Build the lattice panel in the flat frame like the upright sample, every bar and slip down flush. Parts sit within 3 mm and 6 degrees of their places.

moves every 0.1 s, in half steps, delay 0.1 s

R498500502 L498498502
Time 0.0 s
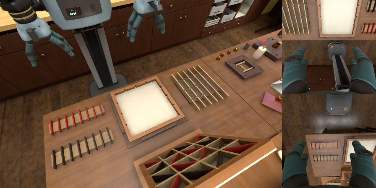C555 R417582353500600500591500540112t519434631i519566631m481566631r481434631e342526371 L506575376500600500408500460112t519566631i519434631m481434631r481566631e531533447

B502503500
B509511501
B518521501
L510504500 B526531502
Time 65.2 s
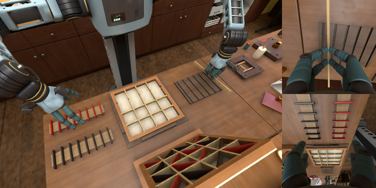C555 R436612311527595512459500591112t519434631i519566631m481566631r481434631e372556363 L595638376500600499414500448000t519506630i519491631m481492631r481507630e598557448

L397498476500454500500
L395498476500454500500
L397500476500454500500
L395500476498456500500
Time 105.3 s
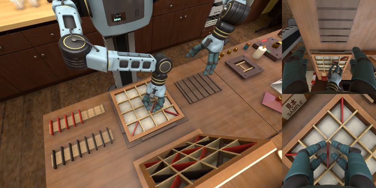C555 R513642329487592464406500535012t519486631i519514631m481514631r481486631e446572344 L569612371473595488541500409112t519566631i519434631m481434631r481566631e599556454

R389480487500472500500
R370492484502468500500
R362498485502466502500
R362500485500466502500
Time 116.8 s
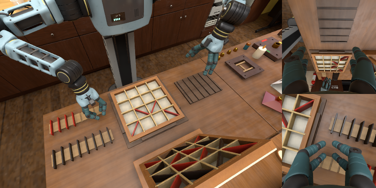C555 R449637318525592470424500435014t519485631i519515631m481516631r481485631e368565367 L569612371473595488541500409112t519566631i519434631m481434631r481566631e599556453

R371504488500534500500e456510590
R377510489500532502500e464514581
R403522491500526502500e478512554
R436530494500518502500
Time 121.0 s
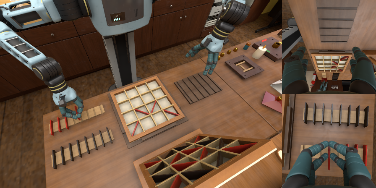C555 R430635318520592465413500450000t519493630i519507630m481509631r481491631e359566384 L569612371473595488542500409112t519566631i519434631m481434631r481566631e599556453

R625498545498468498500
R625500545500468498500
R627498545499468496500e562490409
R626498543497470496500e572486407
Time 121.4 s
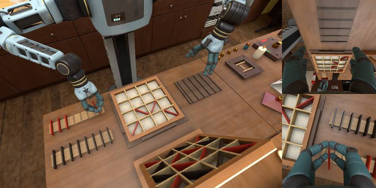C555 R451635326526591468424499435000t519493630i519507630m481509631r481491631e366565371 L569612371473595488541500409112t519566631i519434631m481434631r481566631e599556453

R624498543497470496500
R625500545497470496500t500502499i500497499
R625498545499468496500
R627498545499468496500
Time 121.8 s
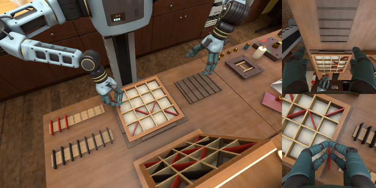C555 R470635332532590472435499424000t519493630i519507630m481509631r481491631e380563355 L569612371473595488541500409112t519566631i519434631m481434631r481566631e599556453

R624498543499470496500t500502500e610498440
R626500543497470496500e615498447
R624500543497470494500e617498459
R622502541499470494500
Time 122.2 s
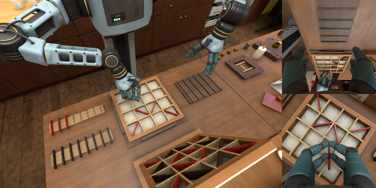C555 R495635340538590478451499413000t519493631i519507630m481509631r481491631e399563344 L569612371473595488541500409112t519566631i519434631m481434631r481566631e599556453

R598510533499476496500
R569518524499482496500
R534516513
R513508506
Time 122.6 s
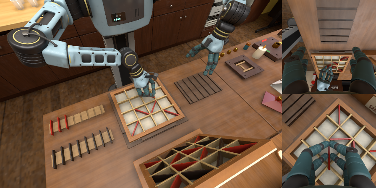C555 R512637346542589483464500407000t519493631i519507630m481509631r481491631e416564340 L569612371473595488541500409112t519566631i519434631m481434631r481566631e599556453

R502500502500498498500
hold
hold
hold
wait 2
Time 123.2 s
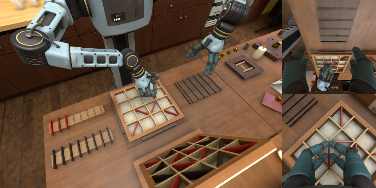C555 R513638346543589484465500406000t519493631i519507630m481509631r481491631e417565340 L569612371473595488541500409112t519566631i519434631m481434631r481566631e599556454

hold
R496500501
R494500501
hold
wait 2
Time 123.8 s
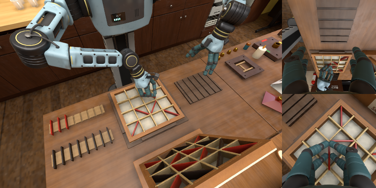C555 R512638346543589484465500406000t519493631i519507630m481509631r481491631e417565340 L569612371473595488541500409112t519566631i519434631m481434631r481566631e599556454

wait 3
R498502502
R498506502
R496512503500498500500
R496514503
R496514503
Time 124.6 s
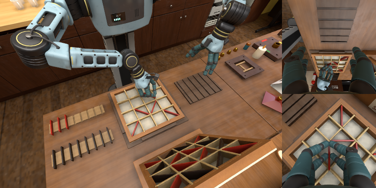C555 R512639346543589484465500406000t519493631i519507630m481509631r481491631e417566340 L569612371473595488541500409112t519566631i519434631m481434631r481566631e599556454

R496510503
R492506503
R492506503500500502500
R494508503501500504500
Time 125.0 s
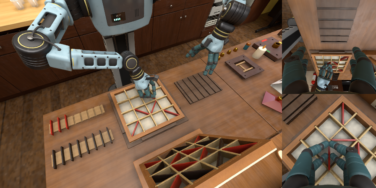C555 R512641346543589484466500406000t519493631i519507630m481509631r481491631e417567340 L569612371473595488541500409112t519566631i519434631m481434631r481566631e599556454

R500510500501500506500
R500512500503500506500
R500512500503500506500
R500512500503500506500
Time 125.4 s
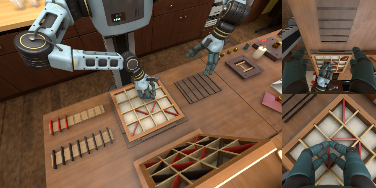C555 R512643346541590485466500406000t519493631i519507630m481509631r481491631e418567340 L569612371473595488542500409112t519566631i519434631m481434631r481566631e599556454

R500512500501500508500
R500512500
R500508502501500504500
hold
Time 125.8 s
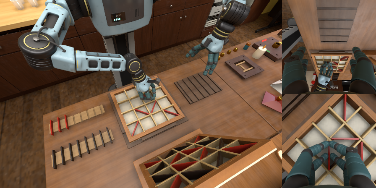C555 R512645346538592486466500406000t519493631i519507630m481509631r481491631e421568340 L569612371473595488541500409112t519566631i519434631m481434631r481566631e599556454

hold
Rm500495498
Rt500500499i500498499m500496498r500503498
R498496500t500496500i500503500m500501499r500499499
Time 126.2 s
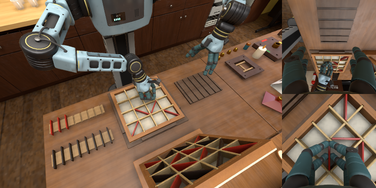C555 R512645346536592486466500406000t519493631i519507630m481510631r481491631e421568340 L569612371473595488541500409112t519566631i519434631m481434631r481566631e599556453

R498486500t500492500i500507500m500505500r500495500
R496470499500502500500t500492501i500508501m500506501r500494501
R481458495500504500500r500494501
R460454488500510500500r500497500
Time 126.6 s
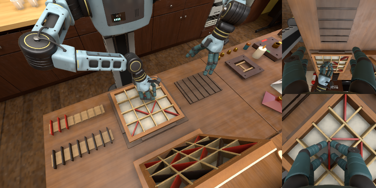C555 R512644346537592486466500406009t519487631i519512630m481513631r481488631e421567340 L569612371473595488541500409112t519566631i519434631m481434631r481566631e599556453

R428464477500516500500m500501500
R400480467500522500500i500501500e405482515
R383492462500526500500e390490524
R376498461500528500500e386494534
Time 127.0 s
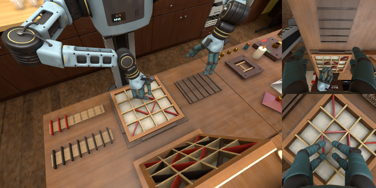C555 R502637343535592483458499409014t519484631i519515631m481516631r481485631e410563341 L569612371473595488541500409112t519566631i519434631m481434631r481566631e599556454

R376500461500528500500e386500545
R376500459500528502500e389502552
R376500459500528502500e394504561
R376502461500528502500e400506569
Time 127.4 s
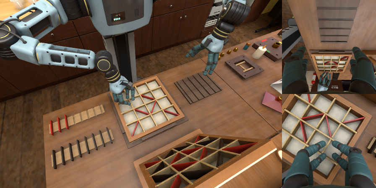C555 R481637335533592478444500417015t519484631i519515631m481516631r481485631e390563348 L569612371473595488541500409112t519566631i519434631m481434631r481566631e599556454

R376500461500528500500e407506576
R376500459500528500500
R376500459500528502500
R376502459500528502500
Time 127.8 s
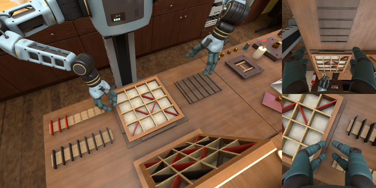C555 R463637329529592473433500426015t519484631i519515631m481516631r481485631e373564361 L569612371473595488541500409112t519566631i519434631m481434631r481566631e599556453

R376502461500528502500
R376500461500528502500
R378498461500528502500
R378500459500528502500
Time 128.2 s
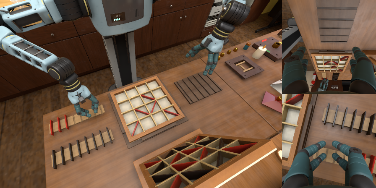C555 R439637321524592469421500439015t519484631i519515631m481516631r481485631e363566376 L569612371473595488541500409112t519566631i519434631m481434631r481566631e599556453

R378504461500528500500e477508560
R385510462500526500500e482510551
R408520472498520500500
R440528481498514502500
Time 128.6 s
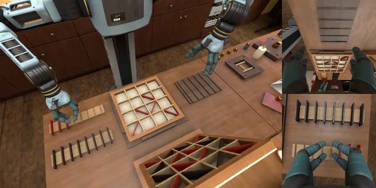C555 R418638314519592466412501453015t519484631i519515631m481516631r481485631e358567388 L569612371473595488541500409112t519566631i519434631m481434631r481566631e599556453

R470524493
R489514498
hold
hold
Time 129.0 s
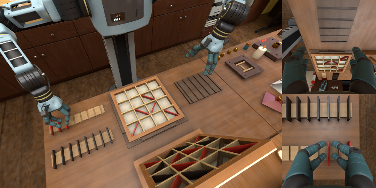C555 R410642311516592465409500458015t519484631i519515631m481516631r481485631e358568389 L569612371473595488542500409112t519566631i519434631m481434631r481566631e599556453

hold
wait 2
R502498502
hold
hold
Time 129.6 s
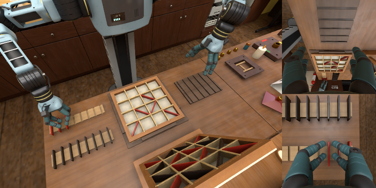C555 R410642311516592465409500458015t519484631i519515631m481516631r481485631e358568389 L569612371473595488541500409112t519566631i519434631m481434631r481566631e599556453

hold
R500498502
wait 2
R500512502
R500524502
R500528502
R500524502
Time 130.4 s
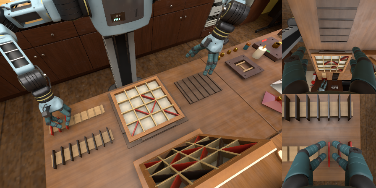C555 R410644311516592465409500459015t519484631i519515631m481516631r481485631e358568388 L569612371473595488541500409112t519566631i519434631m481434631r481566631e599556453

R501514504
hold
hold
hold
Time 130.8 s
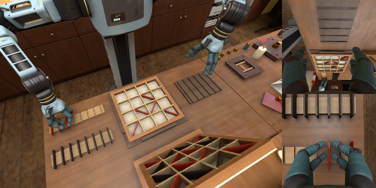C555 R411647311516592465409500458015t519484631i519515631m481516631r481485631e358567387 L569612371473595488541500409112t519566631i519434631m481434631r481566631e599556453

hold
Rt500505500i500495500m500495500r500504500
hold
Rt500505500i500495500m500495500
Rt500506500i500495500m500495500r500504500
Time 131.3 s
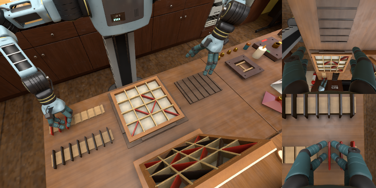C555 R411647311516592465409500458007t519489631i519512631m481512631r481488631e358567387 L569612371473595488541500409112t519566631i519434631m481434631r481566631e599556453

Rt500505500i500495500m500495500r500504500
Rt500506500i500495500m500495500r500504500
R500490500t500503499i500497499m500495498r500503499
R500474500t500510494i500484491m500482491r500516492
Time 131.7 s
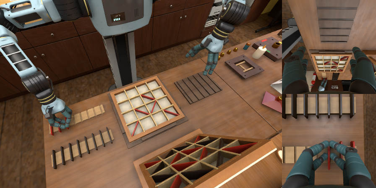C555 R411647311516592465409500458000t519493632i519508631m481510632r481490631e358567387 L569612371473595488541500409112t519566631i519434631m481434631r481566631e599556453

R507454503500502498500t500505497i500491496m500490495r500509496
R518438509500504498500t500501499i500497498m500496498r500504498
R545442517498512500500i500498499m500496498
R579456528498522500500t500501499
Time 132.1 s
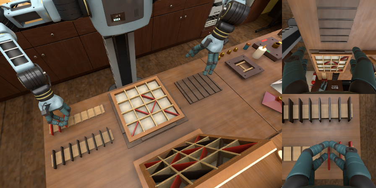C555 R412641312516592464409500459000t519494631i519506631m481508631r481490631e357567389 L569612371473595488541500409112t519566631i519434631m481434631r481566631e599556453

R609476533498530500500
R622490539498532498500
R626496541496534499500
R626498543496534499500e572486379
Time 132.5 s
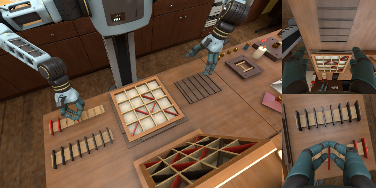C555 R430635317509592461403499476000t519494630i519507631m481509631r481490631e361566380 L569612371473595488542500409112t519566631i519434631m481434631r481566631e599556453

R626498543496536499500e595484371
R626498543496534499500e613482373
R626498541496536499500e635484381
R626498541496534499500e647492396
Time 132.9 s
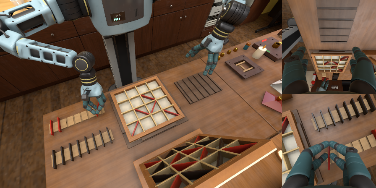C555 R451635324501590457400499496000t519494630i519507631m481509631r481490631e375564359 L569612371473595488541500409112t519566631i519434631m481434631r481566631e599556453

R626500541496534499500e660498414
R626500543498534498500e666506433
R626500543498534498500
R626500543498534498500
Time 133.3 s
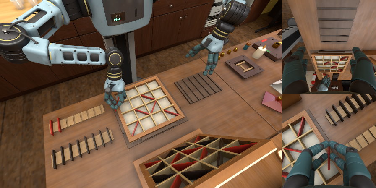C555 R470635329493589456401499514000t519494630i519507631m481509631r481490631e402563343 L569612371473595488541500409112t519566631i519434631m481434631r481566631e599556453

R612506539496530499500
R586516531498524500500
R552518522498514500500
R524512510
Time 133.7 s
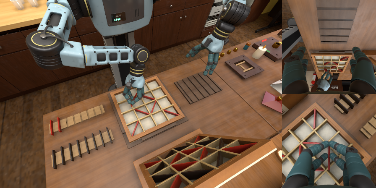C555 R491637336484589457406499534000t519494630i519507631m481509631r481490631e427566340 L569612371473595488541500409112t519566631i519434631m481434631r481566631e599556453

hold
hold
R498500500500500498500
hold
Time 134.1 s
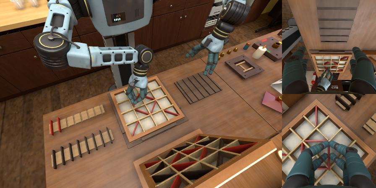C555 R493638337483589457406499535000t519494630i519507631m481509631r481490631e432568340 L569612371473595488541500409112t519566631i519434631m481434631r481566631e599556454

hold
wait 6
R494500501
hold
hold
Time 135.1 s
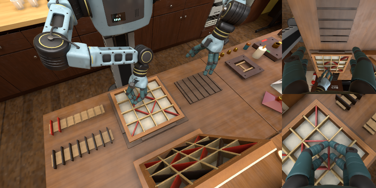C555 R493638337483589457406500535000t519494630i519507631m481509631r481490631e431568340 L569612371473595488541500409112t519566631i519434631m481434631r481566631e599556454

hold
R498498500
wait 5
R498502500
R498506502
R496512503500498498500
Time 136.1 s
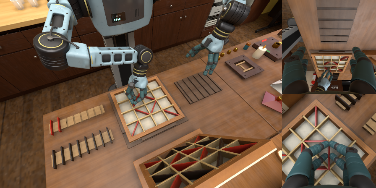C555 R493638337483589457406500535000t519494630i519507631m481509631r481490631e431568340 L569612371473595488541500409112t519566631i519434631m481434631r481566631e599556454

R496514503
R496514503
R499510504
R501506506
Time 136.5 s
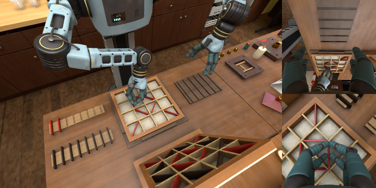C555 R493641337484589456406501535000t519494630i519507631m481509631r481490631e431569340 L569612371473595488541500409112t519566631i519434631m481434631r481566631e599556454

R501506506502500500500
R499508504504500499500
R498510500506500497500
R496512499508500497500
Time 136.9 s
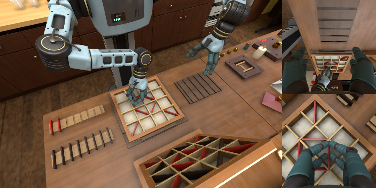C555 R493642338484589458406500535000t519494630i519507631m481509631r481490631e431570340 L569612371473595488541500409112t519566631i519434631m481434631r481566631e599556454

R495512497508500497500
R496514499508500497500
R498514498506500497500
R498512498506500497500
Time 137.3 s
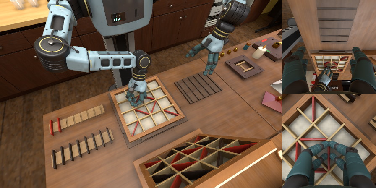C555 R493644337486591462406500535000t519494630i519507631m481509631r481490631e430571340 L569612371473595488541500409112t519566631i519434631m481434631r481566631e599556454

hold
Rt500502499
hold
hold
Rr500504499
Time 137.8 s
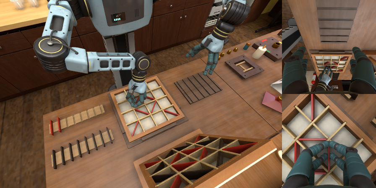C555 R493646337487592463406501535000t519494630i519507631m481509631r481490631e429572340 L569612371473595488541500409112t519566631i519434631m481434631r481566631e599556454

R498496500t500498500i500501499m500499499r500501499
R498486500t500494501i500506500m500504500r500497500
R494472501t500491501i500508501m500507500r500495500
R479458497500496500500i500507501r500495501
R460452490500490500500
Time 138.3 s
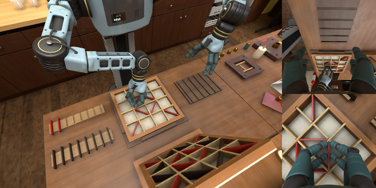C555 R493644337487592463406500535006t519489631i519511631m481512631r481488631e428571340 L569612371473595488541500409112t519566631i519434631m481434631r481566631e599556453

R428462477500482500500r500498500
R400480469500476500500
R383492462500472500500
R377498463500470502500e360480534
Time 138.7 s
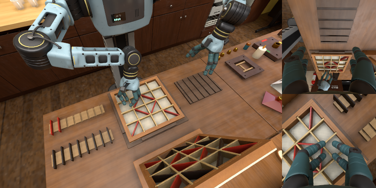C555 R483637334491592462403501526015t519484631i519515631m481516631r481484631e415566340 L569612371473595488541500409112t519566631i519434631m481434631r481566631e599556454

R377498463500470502500
R377500463500470502500
R379500463500472500500
R377500463500472500500
